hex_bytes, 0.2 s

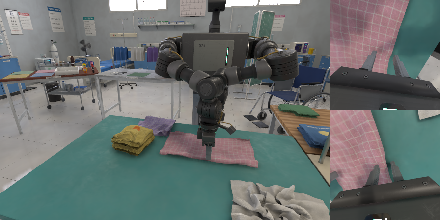R 183 459 650, 8 100 3, -27 5 -96, 32. L 238 458 830, -7 100 -1, 27 3 96, 48. Base. Camera 1277, 0 37 93, 100 0 0

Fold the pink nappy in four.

7FC7EA8767FF7E4803B4A7FB8138747FD7DB800907800800800
